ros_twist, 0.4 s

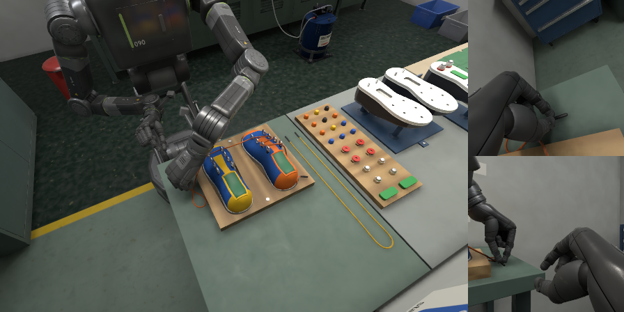R 373 -107 18, 90 10 -43, 40 -59 70, 4, tips 15 33 124, 16 60 125, 6 44 74, -10 40 66, -21 39 60. L 533 -78 16, -9 -2 -100, -22 98 0, 0, tips 14 -41 124, 18 -52 126, 6 -43 69, -10 -41 61, -21 -40 55. Base. Camera 931 -78 604, -56 23 -80, 43 90 -4

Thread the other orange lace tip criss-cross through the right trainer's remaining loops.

right_twist: {linear: {x: 0.000, y: 0.000, z: 0.000}, angular: {x: 0.00, y: 0.00, z: 0.00}}
right_gripper: {position: 0.004}
right_thumb: {thumb_x: 0.000, thumb_y: 0.000, thumb_z: 0.000}
right_index: {index_x: 0.000, index_y: 0.000, index_z: 0.000}
right_middle: {middle_x: 0.000, middle_y: 0.000, middle_z: 0.000}
right_ring: {ring_x: 0.000, ring_y: 0.000, ring_z: 0.000}
right_little: {little_x: 0.000, little_y: 0.000, little_z: 0.000}
left_twist: {linear: {x: -0.001, y: 0.001, z: -0.007}, angular: {x: 0.00, y: 0.00, z: 0.00}}
left_gripper: {position: 0.000}
left_thumb: {thumb_x: 0.002, thumb_y: -0.009, thumb_z: -0.003}
left_index: {index_x: 0.000, index_y: 0.012, index_z: -0.006}
left_middle: {middle_x: 0.000, middle_y: -0.003, middle_z: -0.004}
left_ring: {ring_x: 0.000, ring_y: 0.000, ring_z: 0.000}
left_little: {little_x: -0.001, little_y: -0.001, little_z: -0.004}
cmd_vel: {linear: {x: 0.000, y: 0.000}, angular: {z: 0.000}}
